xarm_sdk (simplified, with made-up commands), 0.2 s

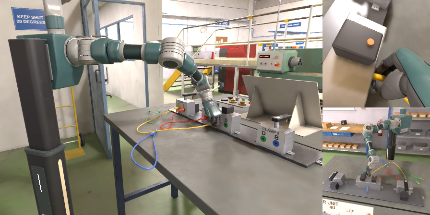R 381 -655 43, 35 5 -94, -70 -65 -30, 0, tips 14 47 121, 19 55 124, 5 50 122, -10 43 56, -22 42 51. Base. Camera -683 -755 415, 90 34 -26, 35 -94 -2
arm.set_servo_cartesian([381.4, -655.2, 43.4, -162.4, -11.1, -50.9])
arm.set_gripper_position(0)
arm.move_thumb(13.9, 46.8, 120.7)
arm.move_index(18.6, 55.4, 124.2)
arm.move_middle(5.0, 49.9, 121.9)
arm.move_ring(-10.0, 42.8, 55.6)
arm.move_little(-22.0, 42.1, 50.6)
base.move(0.0, 0.0, 0.0)

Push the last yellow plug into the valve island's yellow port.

arm.set_servo_cartesian([389.5, -661.5, 48.5, -162.3, -11.6, -50.8])
arm.move_thumb(20.7, 76.0, 102.7)
arm.move_index(19.7, 36.6, 116.1)
arm.move_middle(5.0, 37.9, 115.0)
arm.move_ring(-10.0, 42.5, 55.9)
arm.move_little(-21.3, 41.4, 51.1)
base.move(0.1, -0.2, 0.0)
